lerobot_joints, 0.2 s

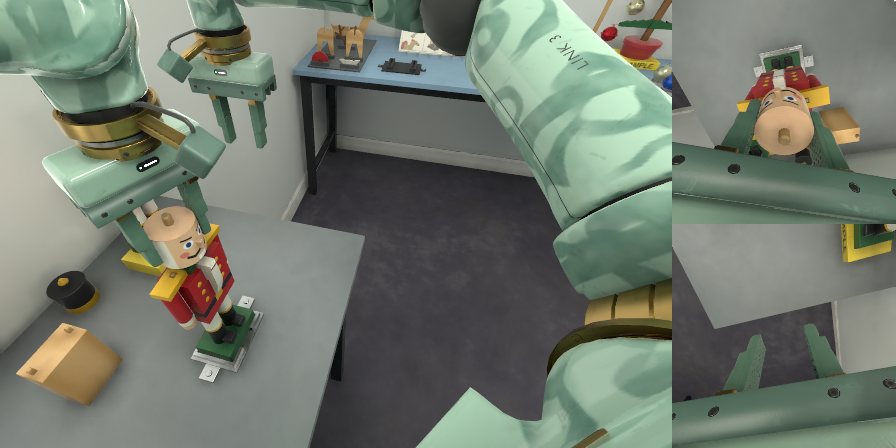R joints 124 28 -109 66 -104 108 -126, 631 -220 228, -1 1 -100, 81 59 0, 44. L joints 135 -1 -109 84 151 -92 116, 472 -58 240, 1 1 -100, -22 98 1, 49. Torso joints 216. Base. Camera 184 -50 500, 54 -43 -72, -62 -78 0
{"right_j1.pos": 123.8, "right_j2.pos": 28.0, "right_j3.pos": -109.4, "right_j4.pos": 66.0, "right_j5.pos": -103.5, "right_j6.pos": 107.5, "right_j7.pos": -125.6, "right_grip.pos": 40, "left_j1.pos": 135.5, "left_j2.pos": -1.0, "left_j3.pos": -109.1, "left_j4.pos": 84.2, "left_j5.pos": 151.4, "left_j6.pos": -92.2, "left_j7.pos": 115.7, "left_grip.pos": 45, "t1.pos": 216.4, "forward.pos": 0.0, "left.pos": 0.0, "turn_left.pos": 0.0}

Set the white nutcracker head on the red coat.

{"right_j1.pos": 123.8, "right_j2.pos": 28.0, "right_j3.pos": -109.4, "right_j4.pos": 65.9, "right_j5.pos": -103.5, "right_j6.pos": 107.5, "right_j7.pos": -125.6, "right_grip.pos": 40, "left_j1.pos": 134.9, "left_j2.pos": -1.2, "left_j3.pos": -109.3, "left_j4.pos": 84.4, "left_j5.pos": 150.6, "left_j6.pos": -91.5, "left_j7.pos": 115.7, "left_grip.pos": 35, "t1.pos": 216.4, "forward.pos": 0.2, "left.pos": 0.1, "turn_left.pos": 0.0}
